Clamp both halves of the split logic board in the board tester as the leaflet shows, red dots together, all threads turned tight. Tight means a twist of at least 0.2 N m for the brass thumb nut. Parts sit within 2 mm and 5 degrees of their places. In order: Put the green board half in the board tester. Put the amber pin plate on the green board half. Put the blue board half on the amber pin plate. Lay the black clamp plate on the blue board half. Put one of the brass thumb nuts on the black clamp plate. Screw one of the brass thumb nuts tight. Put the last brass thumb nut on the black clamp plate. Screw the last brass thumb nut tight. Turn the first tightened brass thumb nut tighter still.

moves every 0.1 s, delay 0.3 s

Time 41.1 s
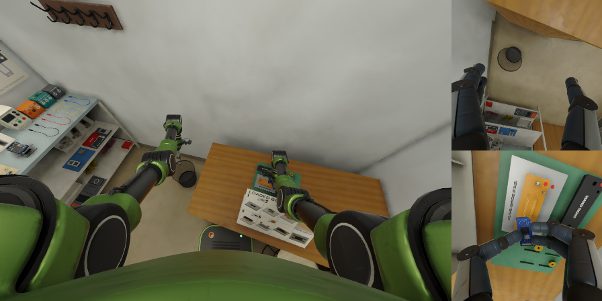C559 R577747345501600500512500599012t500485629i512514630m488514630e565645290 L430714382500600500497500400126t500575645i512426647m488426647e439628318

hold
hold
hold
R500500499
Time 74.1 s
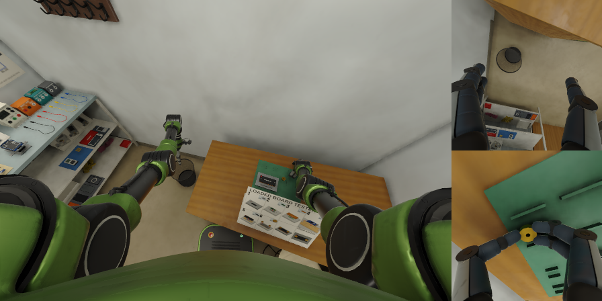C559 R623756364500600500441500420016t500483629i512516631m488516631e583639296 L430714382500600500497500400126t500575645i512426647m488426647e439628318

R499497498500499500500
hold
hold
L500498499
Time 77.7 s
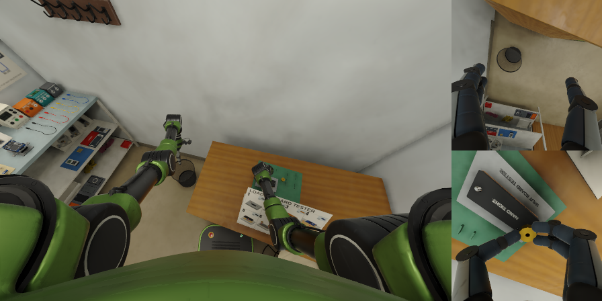C559 R563747350497600502411499455016t500483630i512516631m488516630e556654262 L430714382500600500497500400126t500575645i512426647m488426647e439628318

hold
hold
hold
hold
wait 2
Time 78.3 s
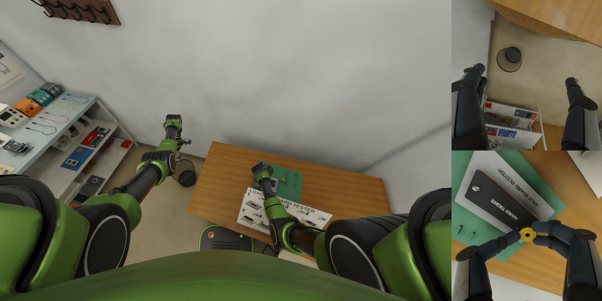C559 R563747350497600502411498455016t500483630i512516631m488516630e556654263 L430714382500600500497500400126t500575645i512426647m488426647e439628318

hold
hold
R501500499
R501501500
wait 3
R500501500499500499500t500506497
R500503500498500497500t500507497m500493496
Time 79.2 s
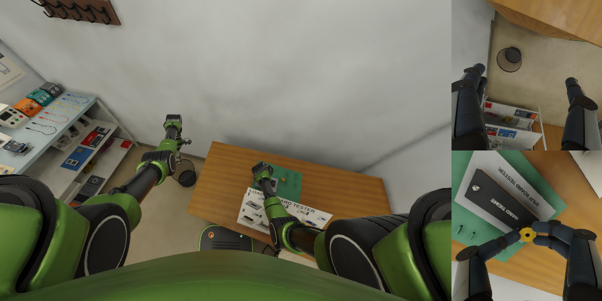C559 R563748350497600502411498455016t500483630i512516631m488516630e556654263 L430714382500600500497500400126t500575645i512426647m488426647e439628318

R500504500
R500505500i500494498
R500505500
R500504499500503500500
R500503498500516500500
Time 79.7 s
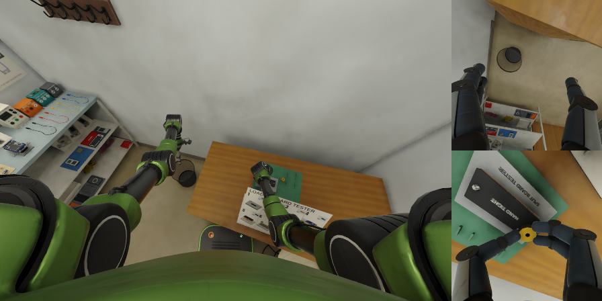C559 R563749350500600500411500454016t500483630i512516631m488516630e555654266 L430714382500600500497500400126t500575645i512426647m488426647e439628318

R501503498500532500500t500508496i500494497m500492495
R501502499500550500500t500509495i500493496m500491495
R501500499499563500500t500507497i500494498m500493496
R500500498499571500500t500508496i500494497m500492496
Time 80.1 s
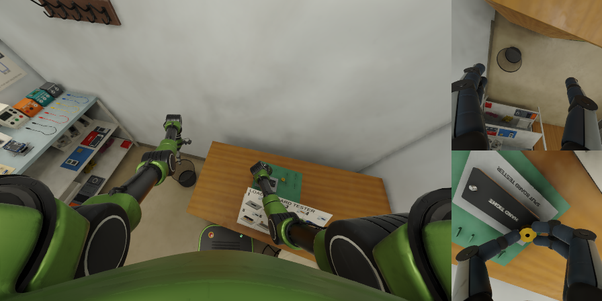C559 R563751351500600500407500463016t500483630i512515631m488516630e555653270 L430714382500600500497500400126t500575645i512426647m488426647e439628319

R500500498499573500500t500509496i500493497m500491496
R500500498499574500500t500510494i500492496m500491495
R500500498499574500500
R499499498499574501500t500510495
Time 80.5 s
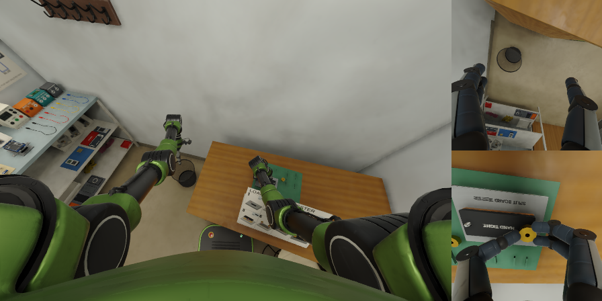C559 R563751350499600501406499534016t500483629i512515631m488516629e554648285 L430714382500600500497500400126t500575645i512426647m488426647e439628319

R499499498499574501500i500493497
R499499499499574501500
R498499499499574501500
R498499499499574501500
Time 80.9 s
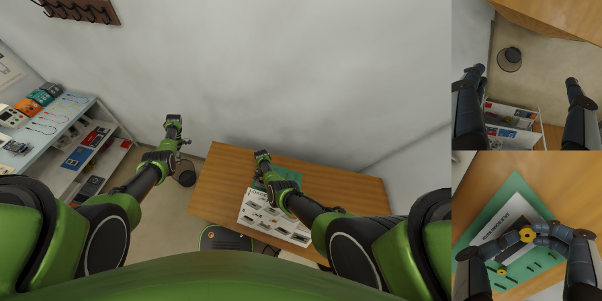C559 R563751350500600501465499594015t500483629i512515630m488516629e558641298 L430714382500600500497500400126t500575645i512426647m488426647e439628318

R498499500500574501500
R498499500500574501500
R498499501500574501500
R499499501501574501500
